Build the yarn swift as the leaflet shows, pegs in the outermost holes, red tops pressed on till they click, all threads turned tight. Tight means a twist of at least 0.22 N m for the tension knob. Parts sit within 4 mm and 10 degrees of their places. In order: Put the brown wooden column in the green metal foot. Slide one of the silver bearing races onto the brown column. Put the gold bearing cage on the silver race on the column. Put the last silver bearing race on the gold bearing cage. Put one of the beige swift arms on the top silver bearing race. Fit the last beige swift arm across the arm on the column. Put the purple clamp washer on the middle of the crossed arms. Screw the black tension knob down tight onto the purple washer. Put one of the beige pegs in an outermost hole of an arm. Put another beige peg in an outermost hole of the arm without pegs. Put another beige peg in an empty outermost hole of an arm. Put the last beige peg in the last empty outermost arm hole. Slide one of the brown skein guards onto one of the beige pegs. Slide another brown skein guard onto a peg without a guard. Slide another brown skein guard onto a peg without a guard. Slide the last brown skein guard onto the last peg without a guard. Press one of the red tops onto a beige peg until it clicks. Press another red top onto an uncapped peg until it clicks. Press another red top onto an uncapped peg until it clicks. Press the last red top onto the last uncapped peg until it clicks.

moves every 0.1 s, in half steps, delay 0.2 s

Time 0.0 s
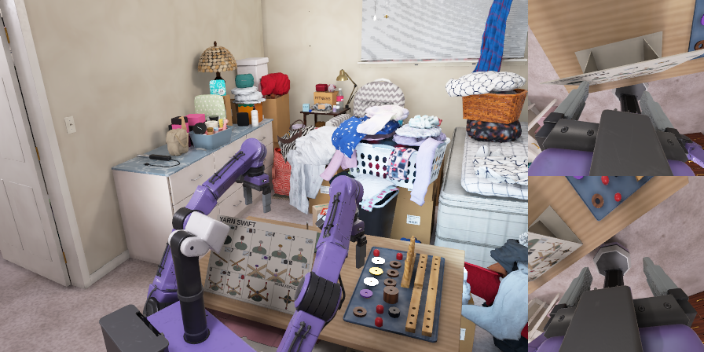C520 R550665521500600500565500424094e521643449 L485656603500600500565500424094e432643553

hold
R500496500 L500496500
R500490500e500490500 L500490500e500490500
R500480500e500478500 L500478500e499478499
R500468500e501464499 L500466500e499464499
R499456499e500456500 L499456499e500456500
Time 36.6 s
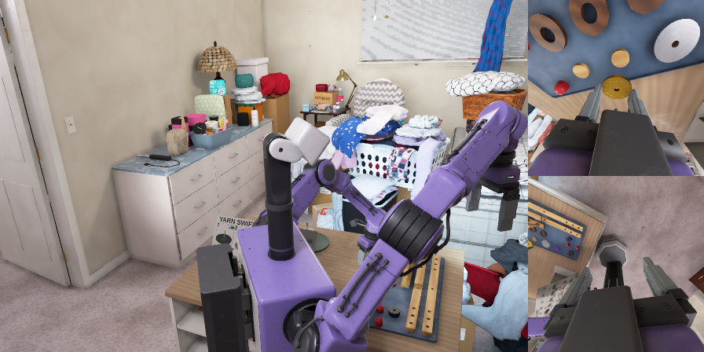C520 R618608464500600500520500402094e558586416 L586728624487597520418501443048e537618587

L424464583
L424466583
L424466583
L426466584501502501500
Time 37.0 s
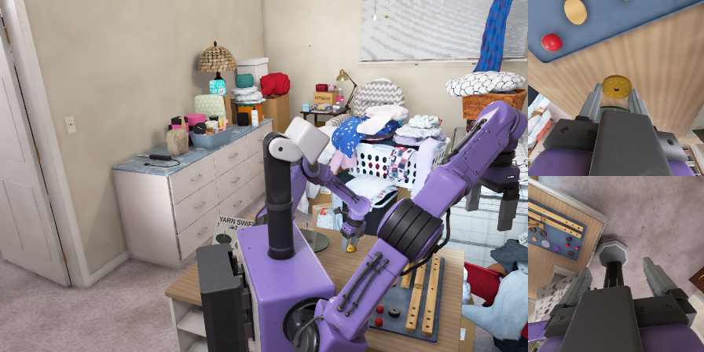C520 R619608464500600500520500402094e558586416 L571721640486597520418500443048e523615594

L426464584
L424464583
L424464583500500500500e443514521
L426466581e447518519
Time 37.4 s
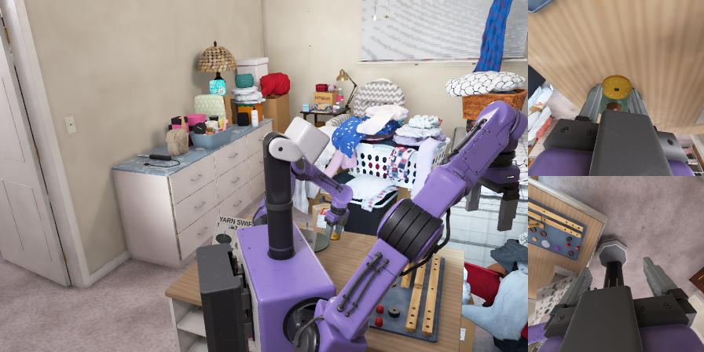C520 R619608464500600500520500402094e558586416 L558715656486597520417500444048e512615598

L427466580e454522518
L435470571
L447476558
L469484537
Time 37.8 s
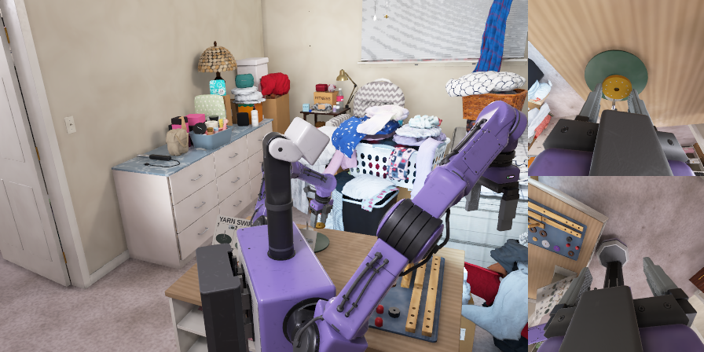C520 R618608464500600500520500402094e558586416 L544709671487597520417500444048e503619601

hold
hold
hold
hold
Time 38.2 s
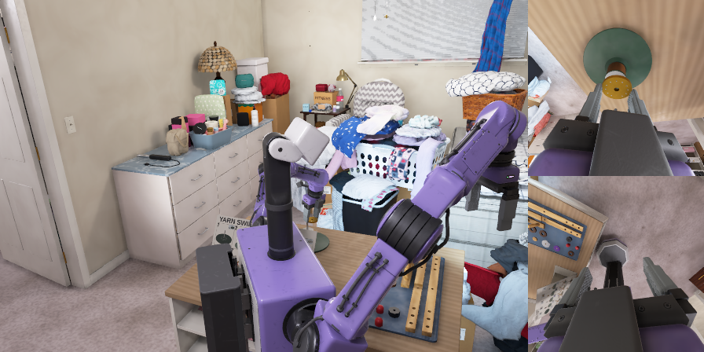C520 R619608464500600500520500402094e558586416 L540707675486597520417500444048e501621602

L485502519506502505500
L473506538513502509500
L472508539515500511500
L480506528512500508500
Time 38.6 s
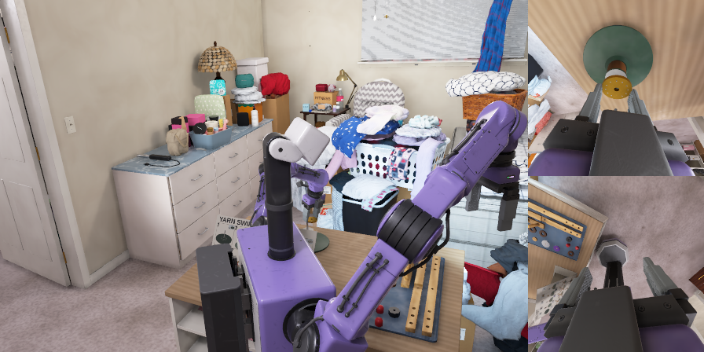C520 R618608464500600500520500402094e558586416 L537708680483595525417500444048e502622602

L491504513
L496506504
L500508500
L501512499
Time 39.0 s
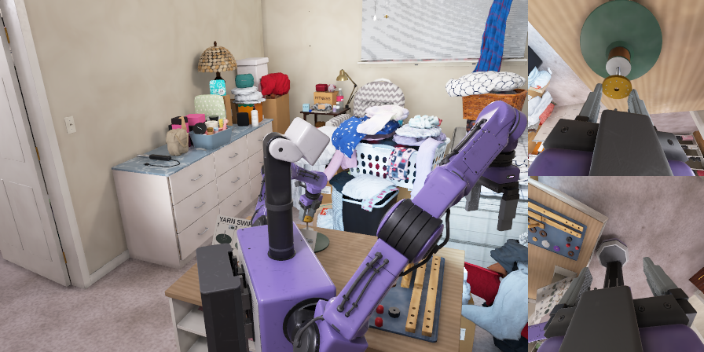C520 R619608464500600500520500402094e558586416 L535709682480594529417500444048e504623603

L503514497
L501514496
L503516497
L503516497
